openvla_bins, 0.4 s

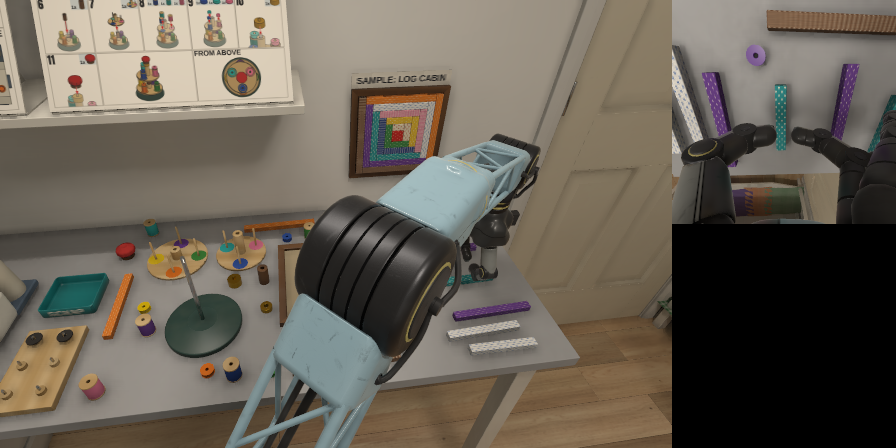R 305 92 882, -2 74 67, -12 -67 73, 17, tips 0 -21 158, 30 124 157, 0 19 161, -30 124 157. Camera 679, 1 -78 -63

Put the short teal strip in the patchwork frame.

133 134 132 128 123 123 29 128 128 128 128 128 128 128 128 128 128 128 128
